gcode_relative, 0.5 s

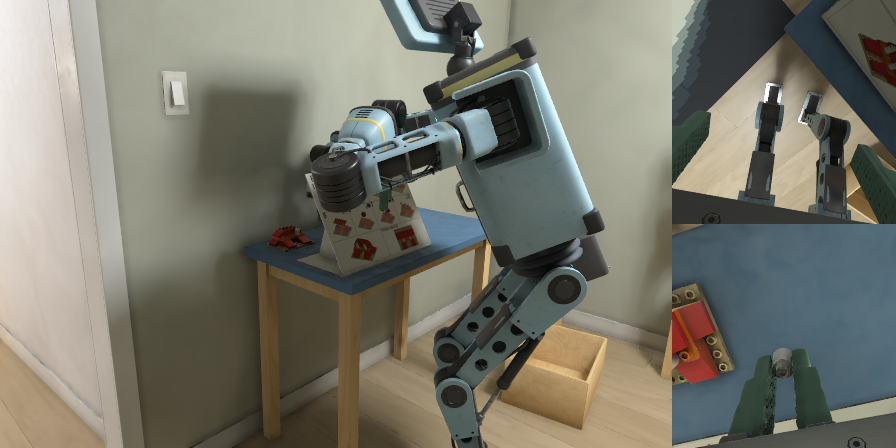R 515 -280 75, 0 0 -100, -60 -80 0, 14. L 279 107 228, 0 0 -100, 0 -100 0, 110. Base. Camera 193 1333 492, 16 -95 -26, -99 -17 1

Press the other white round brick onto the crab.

T1 G91 G1 X79.9 Y99.4 Z8.9 A-0.1 B0.1 C1.9 S0.4
